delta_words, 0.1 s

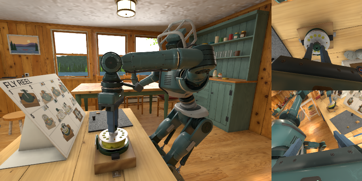R 12 18 1049, 25 43 -87, -96 23 -16, 110. L -75 197 402, -1 100 0, -17 0 -99, 25. Base. Camera 305, 0 18 98, 100 -1 0

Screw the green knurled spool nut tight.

R right 0 L right 0 cw 23 close 24 B500500500
